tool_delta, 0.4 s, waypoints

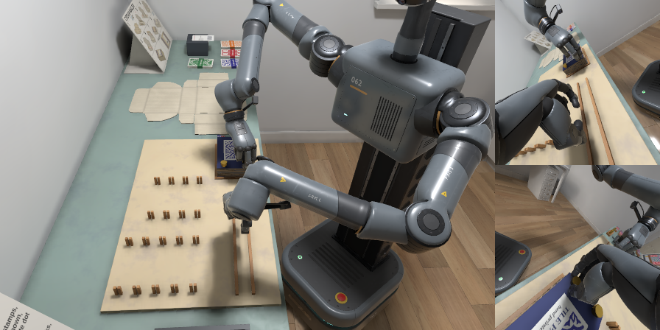R 19 741 889, 0 100 0, 40 -1 -92, 15, tips 16 31 123, 25 63 125, 6 62 124, -13 42 57. L 9 735 628, 2 100 1, 28 1 -96, 12, tips 17 -26 107, 26 -67 109, 6 -44 74, -13 -40 67. Base. Camera 814, 2 65 76, 100 -3 0

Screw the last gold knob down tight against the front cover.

R500500501500500501507t500497500i500504500m500504500r500499501 L499500500t500501500i500500500m500500500r500500500 B500500500
